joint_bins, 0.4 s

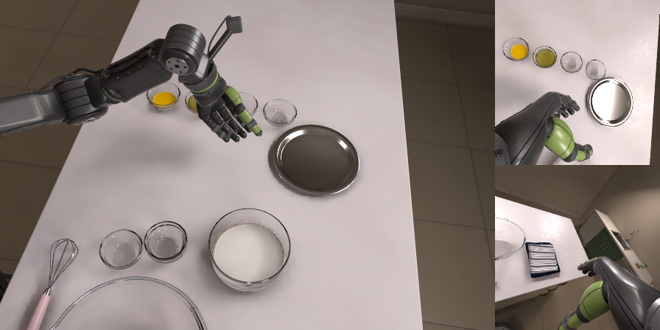R joints 144 16 -84 91 -73 100 -103, 360 8 397, 0 0 -100, 100 0 0, 96, tips 15 -12 123, 21 106 124, 4 106 125, -13 107 122, -28 104 102. L joints -15 69 65 84 46 -108 142, 281 759 147, 76 28 -59, 65 -22 73, 68, tips 15 -5 124, 21 -89 126, 4 -88 125, -12 -88 121, -28 -91 109. Torso joints 388. Camera 726 372 839, -44 39 -81, 60 79 5

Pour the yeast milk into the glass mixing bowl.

128 128 128 128 128 128 128 255 128 128 128 128 128 128 128 128 128 128 128 128 128 128 128 108 120 133 158 121 141 93 182 128 128 128 128 128 128 128 128 128 128 128 128 128 128 128 128
